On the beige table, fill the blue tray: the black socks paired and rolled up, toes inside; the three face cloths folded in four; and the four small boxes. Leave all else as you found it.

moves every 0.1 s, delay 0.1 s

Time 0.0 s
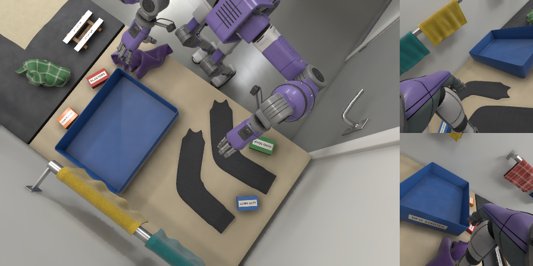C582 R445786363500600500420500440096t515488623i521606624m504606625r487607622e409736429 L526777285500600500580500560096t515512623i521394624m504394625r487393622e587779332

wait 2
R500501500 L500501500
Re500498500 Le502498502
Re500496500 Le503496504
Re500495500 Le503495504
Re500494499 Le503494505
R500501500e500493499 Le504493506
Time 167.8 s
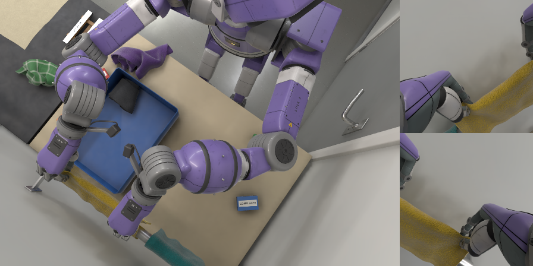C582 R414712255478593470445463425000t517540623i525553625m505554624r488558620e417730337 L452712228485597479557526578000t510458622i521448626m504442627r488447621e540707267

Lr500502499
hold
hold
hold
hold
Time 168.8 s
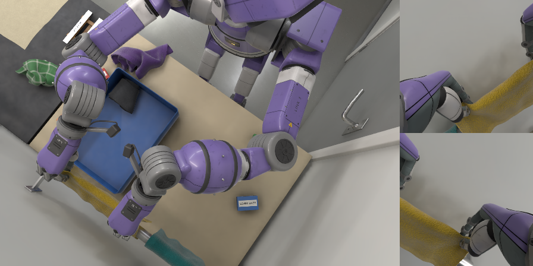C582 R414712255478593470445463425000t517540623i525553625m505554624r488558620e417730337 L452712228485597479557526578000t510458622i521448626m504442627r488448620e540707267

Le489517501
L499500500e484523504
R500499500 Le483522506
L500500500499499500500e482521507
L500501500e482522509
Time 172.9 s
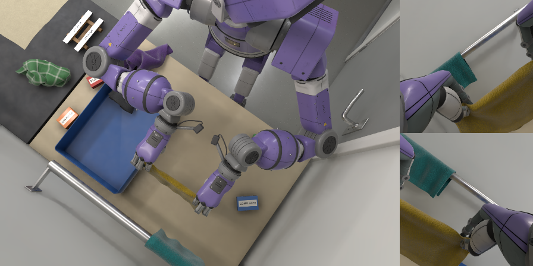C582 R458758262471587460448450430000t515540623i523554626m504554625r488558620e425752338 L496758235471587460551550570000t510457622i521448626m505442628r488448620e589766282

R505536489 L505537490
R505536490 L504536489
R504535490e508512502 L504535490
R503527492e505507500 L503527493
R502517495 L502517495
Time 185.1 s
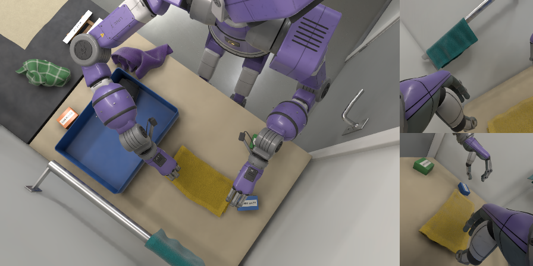C582 R469808265499600490578495438040t515519624i521574625m504574625r488575622e416746347 L525793240474584452540554574040t515481624i521426626m504425625r488426621e596790333

R502504502499499499500t500504500i500496500m500496500r500496500
R504508504t500507499m500499500
R506512507499499499500t500502500i500499500m500499500r500498500
R508514508499498498500t500504500i500498500m500499500r500498500
R508516508499498498500t501513497i499492498m500495499r500499500
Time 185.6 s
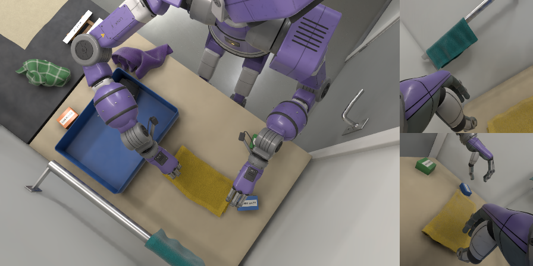C582 R470810266500599489579494439033t515524624i521571625m504572625r488571622e416748348 L525793240474584452540554574040t515481624i521426626m504425625r488426621e596790333

R507516507499499499500t500501500i500499500m500499500
R505517505499499499500t500508498i500495499m500497499
R503518503t499493502i500504501m500501501
R501514501
R500509500
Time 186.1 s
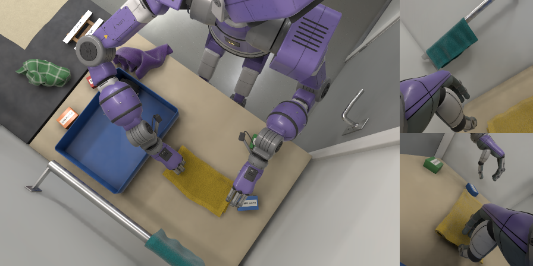C582 R474820270503599487580490441022t515531623i521566624m504569624r488571622e418753350 L525793240474584452540554574040t515481624i521426626m504425625r488426621e596790333

R500505500
Rt500498500
hold
hold
R501502499t500502500i500499501m500497500r500497500
R502502498t500503500i500500501m500499500r500494500
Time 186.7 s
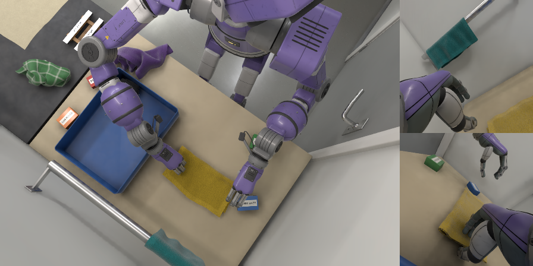C582 R474822270503599487580490441030t515525624i521569625m504570625r488570622e419754350 L525793240474584452540554574040t515481624i521426626m504425625r488426621e596790333

R503502498t501513497i500495499m500497499
R503502497t502519495i500492498m500495499r500495500
R504502497t503526491i500487496m500492498
R503502498t502522491i500486496m500493498r500497500
R503502498t502517493i500488496m501494498r500497500
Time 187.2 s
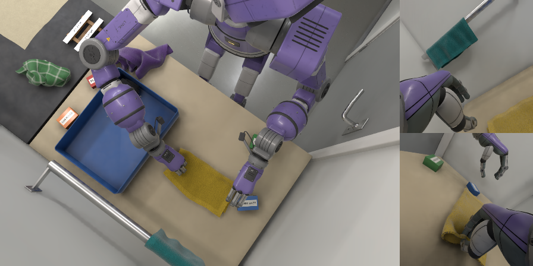C582 R476822268503599487580490441003t517543620i521560623m504562623r488563622e420754348 L525793240474584452540554574040t515481624i521426626m504425625r488426621e596790333

R503501498m501495499r500497500
Rt501516493i499488496m500496499r500497500 L500500499
Rt501517492i499487495m500496499r500497500
Ri499486495m500496499r500497500
Rt501517492m500496499
Ri499485495m500496499
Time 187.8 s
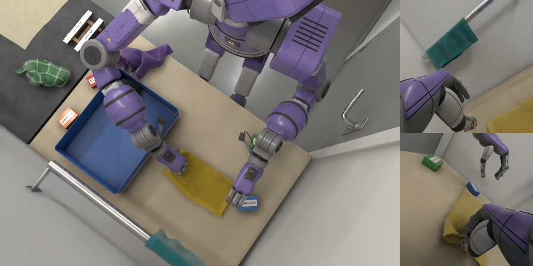C582 R477822268503599487580490441000t517544620i521560624m504557623r488558622e420755348 L525793240474584452540554574040t515481624i521426626m504425625r488426621e596790333

Rt502518492m500496499r500499500
Ri499484495m500495499r500499500
R500500500t502519491r500498500
R500499499t502520490i500483494m500495498
R500498499m501495498r500498500
R500496499t502521490
R501494499
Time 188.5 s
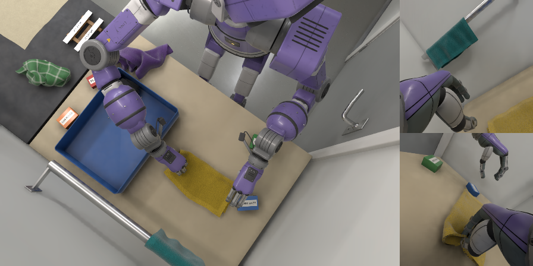C582 R477821268503599487580490441000t517543621i521559625m504555623r488555622e420754347 L525793240474584452540554574040t515481624i521426626m504425625r488426621e596790333

R501492499i499483494m500495498
R501491500t502521490m500494498r500499500
R501490500t502522489i499482493
Ri499482493r500499500
R500497499m500494497r500499500
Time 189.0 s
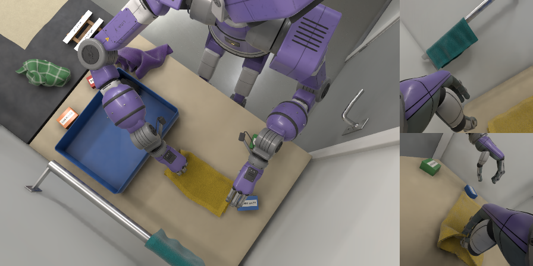C582 R477817267503599487580490441000t517543622i521559625m505555624r488554622e419753347 L525793240474584452540554574040t515481624i521426626m504425625r488426621e596790332

hold
Rt501523489
Ri499481493
R500501501r500499500
R498507502m500494497
R496511502
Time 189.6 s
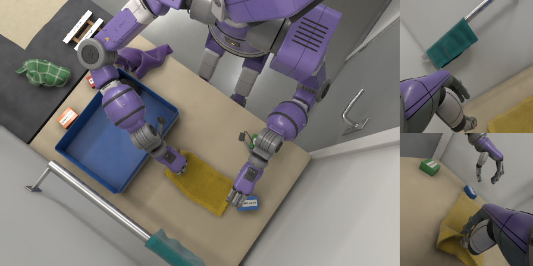C582 R477817267503599487580490441000t517544622i523559626m504554624r488553622e419752347 L525793240474584452540554574040t515481624i521426626m504425625r488426621e596790333

R496509502t500515493i496488495m500498499r500503500
R497503502t499502499i497495498m500501501r500505500
R498499502t498486502i498506500m500510502r500510500
R499497501t499490503i499501500m500505502r500505500
R499496500t499484503i499506500m501510501r500508500
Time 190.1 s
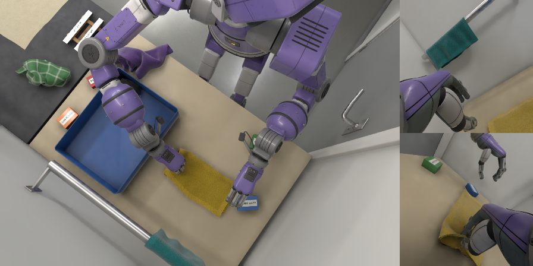C582 R476820268503599487580490441001t516542622i522559626m504557625r488557622e419754349 L525793240474584452540554574040t515481624i521426626m504425625r488426621e596790333

R500496500t500486501i499510500m501510500r500511500
R500496500t500485500i500515500m500513500r500511500
R500497500t500484499i500517500m500514500r500513500
Rm500512500r500511500
Rr500510500
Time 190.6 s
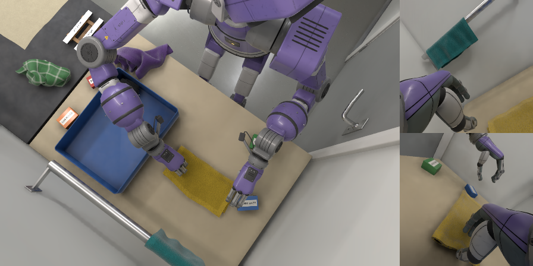C582 R475818269503599487580490441041t515519625i521575626m504574626r488572622e418753349 L525793240474584452540554574040t515481624i521426626m504425625r488426621e596790333

hold
hold
R501503500t500503500i500497500m500497500r500498500
R502506501t500506500i500498500m500499500
R502508501501500500500t501512499i500495499m500497499
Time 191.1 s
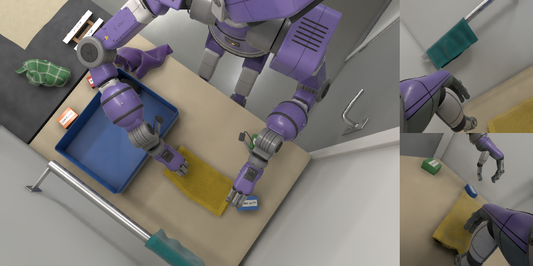C582 R476818268503599487580490441054t515512624i521581626m504581626r488582622e419753349 L525793240474584452540554574040t515481624i521426626m504425625r488426621e596790333

R501508501t500502500i500499500m500499500
R501508501501500499500t500498500
R501507501
R501504500
Rt500502500i500497500m500497500r500497500
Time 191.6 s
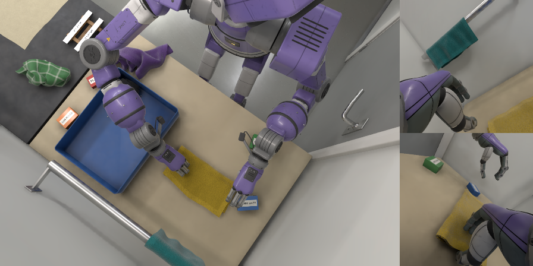C582 R476822269504599489580490441047t515517624i521578626m504579625r488579622e420755349 L525793240474584452540554574040t515481624i521426626m504425625r488426621e596790333

R501502499t500505500m500498500r500493500
R502502499t501516498i500491499m500495499e500498495
R503502498t502527494i500485497m500492498r500495500
R503502498t503530491i500482496m500490498r500496500
R503501498t502522492i500484496m500490498r500495500
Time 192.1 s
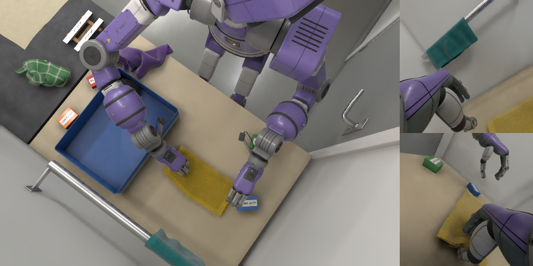C582 R478822268504599489580490441027t516530622i521571625m504573624r488573622e420754347 L525794240474584452540554574040t515481624i521426626m504425625r488426621e596791332

R503501499t501513495i500488497m500492499r500493500
R503501498t501509497i499489497m500493499r500494500
R503501498t501510497i499488497m500494499r500494500
R503501498t501512496i499488497m500494499r500495500
R503501498t501513495i500487496m500494499
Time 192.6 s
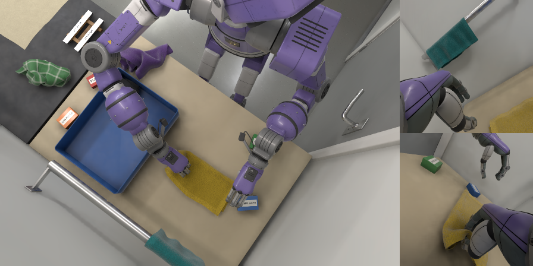C582 R479822267504599489580490441003t517544619i520561623m504563623r488564622e421755346 L525793240474584452540554574040t515481624i521426626m504425625r488426621e596791332

R503501498t501514494i500486495m500493498r500496499
R503502497t501515494i500485495
R503502497m500493498r500497500
R503502498i499485495
Rt501516492i499484494m501492497r500498500
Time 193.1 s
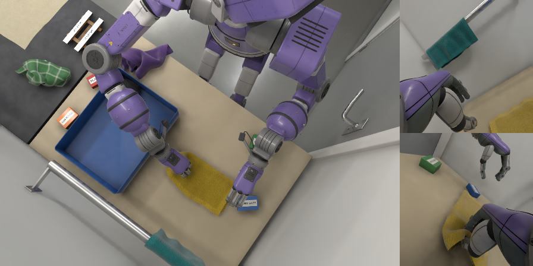C582 R481822266504599489580490441001t517545620i521561624m504561624r488559621e422755344 L525793240474584452540554574040t515481624i521426626m504425625r488426621e596791332

Rt501517492m501492497r500498500
R500502500i499483494
hold
Rm500492497r500499500
Rt502518491m500492497
Rr500499500
R500501500t502519491i500483493m501492497
R500500500
R500498499m501491497r500499500
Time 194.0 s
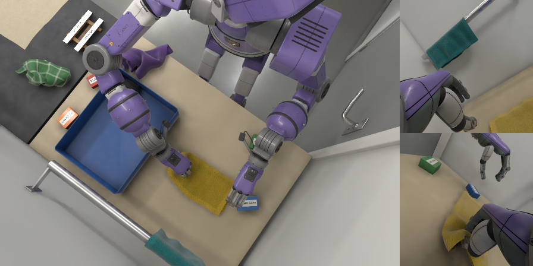C582 R481822266504599488580490441001t517544620i521560625m504560625r488555622e422755344 L525793240474584452540554574040t515481624i521426626m504425625r488426621e596791332

R500496499i498482493
R501494499
R501492499t501520491r500499500
R501489499m500491496
R501486499
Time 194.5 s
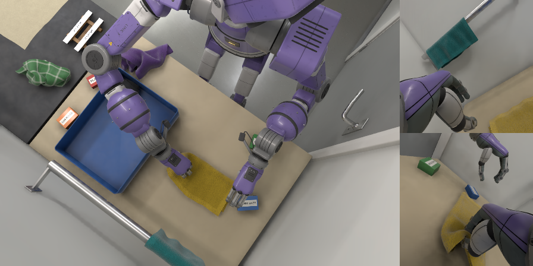C582 R481820266503599489580491441001t517544621i520560625m504559625r488554622e422754344 L525793240474584452540554574040t515481624i521426626m504425625r488426621e596791332

R501483500t502520490i500481493m500490496r500499500
R501482500
R500488499t502521490i500480492
R500496500r500499500
Rm501490496
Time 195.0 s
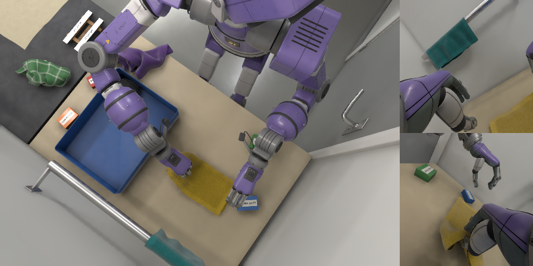C582 R482811265503599489580490441000t517544621i521560626m503559625r488553622e420751344 L525793240474584452540554574040t515481624i521426626m504425625r488426621e596791332

hold
Rt501522489i498480492r500499500
hold
Ri498479492
hold
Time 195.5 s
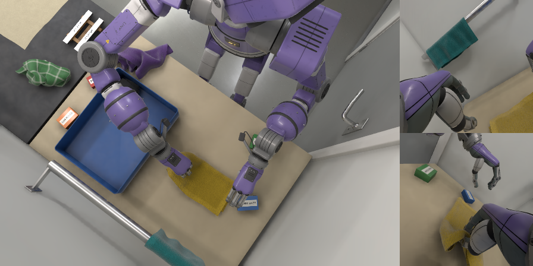C582 R482811265503599489580490441000t517544622i521560626m503558625r488552622e420751344 L525793240474584452540554574040t515481624i521426626m504425625r488426621e596791332

Rm501491496
Rt503523489r500499500
R500499500
R502493498500502500500
R504484496499506499500i501479491m501490495
R507476495498509498500
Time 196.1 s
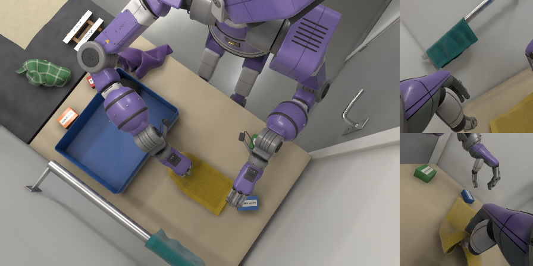C582 R482810265503599489579490440000t516544622i519560626m503557626r488551622e420750343 L525793240474584452540554574040t515481624i521426626m504425625r488426621e596791332

R508470494498511497500
R508468493497512497500
R508468493497513498500e499493498
R507470495498513498500e500494496
R506472495498514498500e501498496
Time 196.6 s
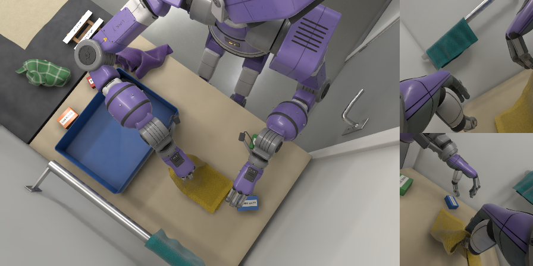C582 R486795261504599483565484426000t515545622i519560626m503557626r488551622e419747343 L525793240474584452540554574040t515481624i521426626m504425625r488426621e596791332

R505476496498514498500e503501496
R504477496497514499500e504501495
R503479496498515499500
R503480496498515499500
R503478496498515499500
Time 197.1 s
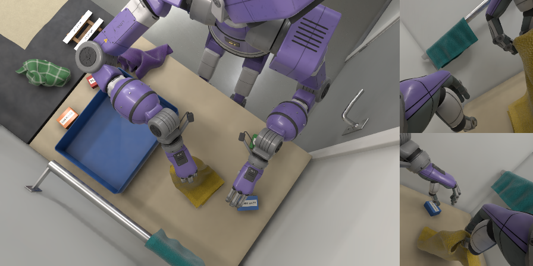C582 R488782259502598479543480412000t515545622i519559626m503558626r488551622e421747340 L525793240474584452540554574040t515481624i521426626m504425625r488426621e596791332

R503480497498514499500
R502480497498514500500
R501480497498514500500
R499479498498514500500
R497479499498514500500
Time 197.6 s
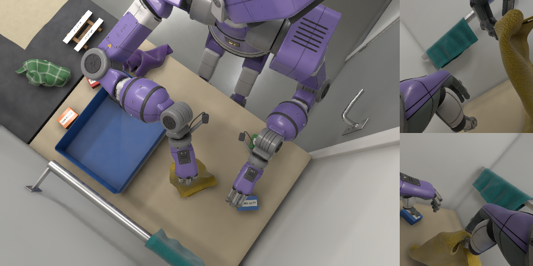C582 R489771257498597475520476405000t514545622i519559626m503558626r488551622e425746334 L525793240474584452540554574040t515481624i521426626m504425625r488426621e596791332

R494477500497514500500e505490489
R491478501497514500500e503489492
R488477502497514501500e503489493
R485477502497514501500e502489493
R484478502497514501500e502490494
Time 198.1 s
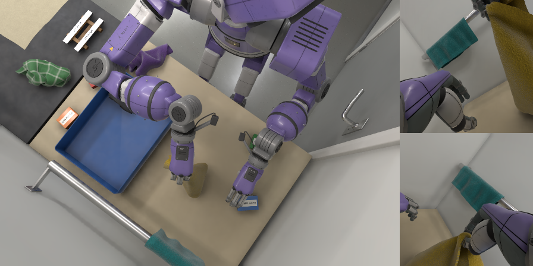C582 R485758257490595471492470405000t514545622i519559626m503558626r488551622e428742329 L525793240474584452540554574040t515481624i521426626m504425625r488426621e596790332

R484476503496514501500e502489493
R485475503496514501500e503487493
R485478503497514501500e503488493
R488481502497511501500
R491488502498508500500
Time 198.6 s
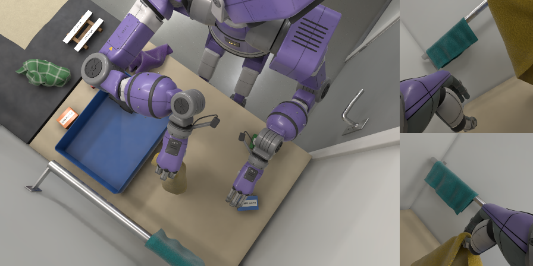C582 R476745258481593469468464412000t513545622i519559626m503558626r488551622e429736326 L525793240474584452540554574040t515481624i521426626m504425625r488426621e596791332

R496494501499504500500
R499498500
hold
hold
hold
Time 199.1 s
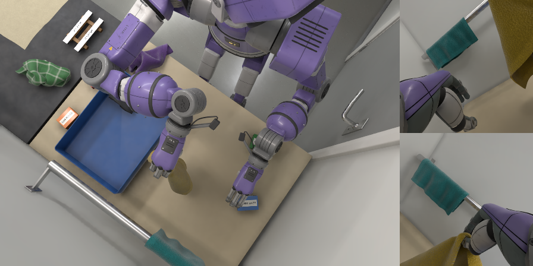C582 R474742259479592468462462415000t513545622i519559626m503558626r488551622e429734325 L525793240474584452540554574040t515481624i521426626m504425625r488426621e596791332

hold
hold
hold
hold
hold
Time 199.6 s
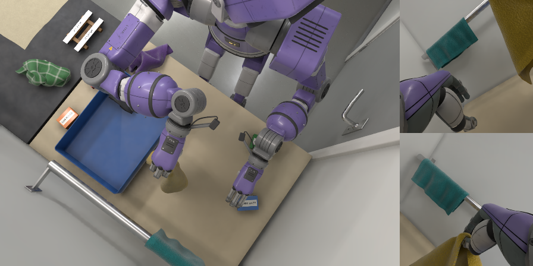C582 R474742259479592468462462415000t513545622i519559626m503558626r488551622e429734325 L525793240474584452540554574040t515481624i521426626m504425625r488426621e596791332

hold
hold
hold
hold
hold
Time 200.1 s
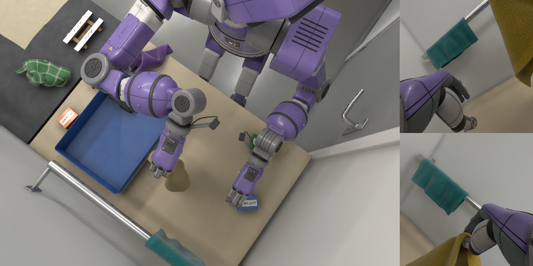C582 R474742259479592468462462415000t513545622i519559626m503558626r488551622e429734325 L525793240474584452540554574040t515481624i521426626m504425625r488426621e596791332

hold
hold
hold
hold
hold
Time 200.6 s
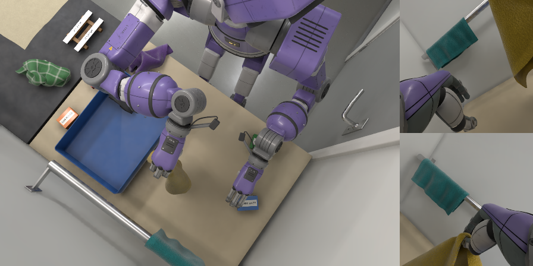C582 R474742259479592468462462415000t513545622i519559626m503558626r488551622e429734325 L525793240474584452540554574040t515481624i521426626m504425625r488426621e596791332

hold
hold
hold
hold
hold
